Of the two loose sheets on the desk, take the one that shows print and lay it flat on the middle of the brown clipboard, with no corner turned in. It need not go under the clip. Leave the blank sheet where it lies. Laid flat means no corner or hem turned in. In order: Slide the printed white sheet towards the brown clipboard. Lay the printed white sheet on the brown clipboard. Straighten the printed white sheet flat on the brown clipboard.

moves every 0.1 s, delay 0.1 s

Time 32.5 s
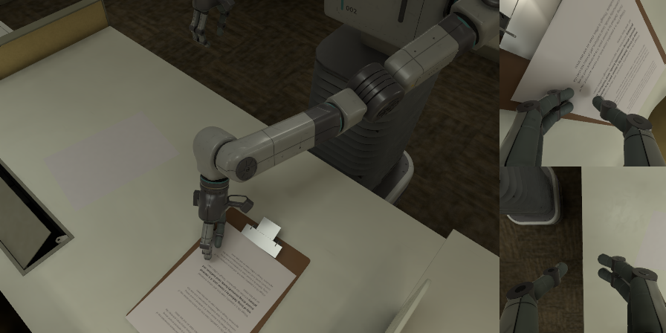C551 R482661491500600500434500425045t500469646i512530647m488530646e476610588 L483704357491590457481456412028t500523646i512478647m488478647e575652423

L503483504i500494501m500495501
L505473509i500501499m500501500
L506465515i500504499m500504499
L507467522i500505499
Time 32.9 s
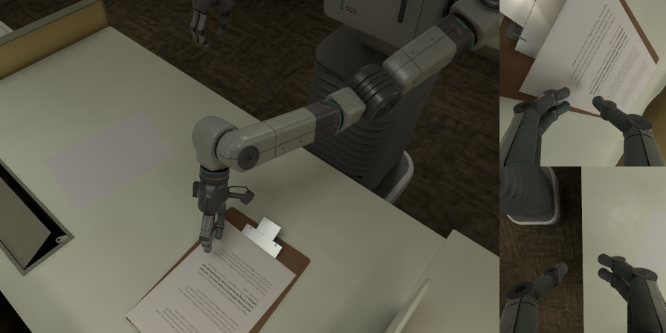C551 R482661491500600500434500425045t500469646i512530647m488530646e476610588 L484695360491590457481456412031t500523646i512475647m488475648e575656427

L507470526i500503499
L507473527e500509511
L508474526e500506508
L507479520e500503504
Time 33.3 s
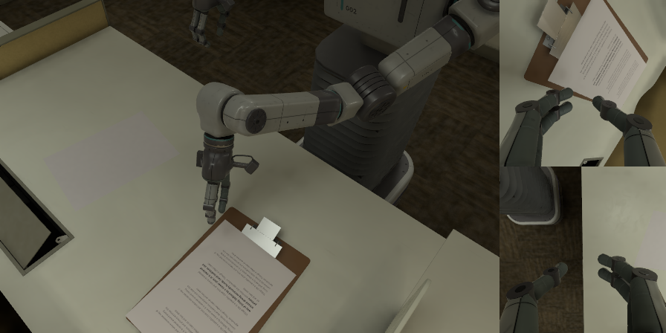C551 R481661491500600500434500425045t500469646i512530647m488530646e476610588 L486684371491590457481456412028t500523646i512478647m488477647e576661433

L504484515e500500501
L503493507e499498498
Le499496497
hold
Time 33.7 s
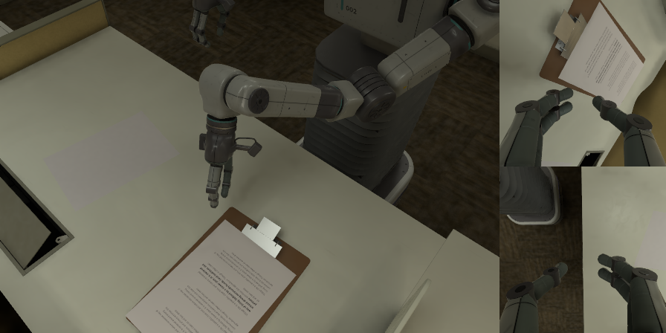C551 R481661491500600500434500425045t500469646i512530647m488530646e476610588 L487680374491590457481456412028t500523646i512478647m488477647e576662433

hold
hold
hold
L501499500
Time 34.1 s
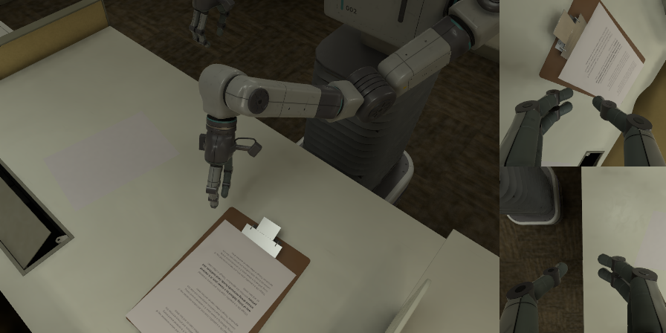C551 R482661491500600500434500425045t500469646i512530647m488530646e476610588 L487680374491590457481456412028t500523646i512478647m488477647e576662433

hold
L501499500
L501499500
hold
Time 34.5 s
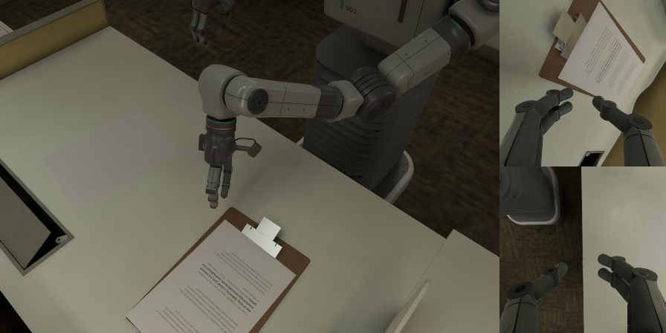C551 R482661491500600500434500425045t500469646i512530647m488530646e476610588 L487680374491590457481456412028t500523646i512478647m488477647e576661433

done
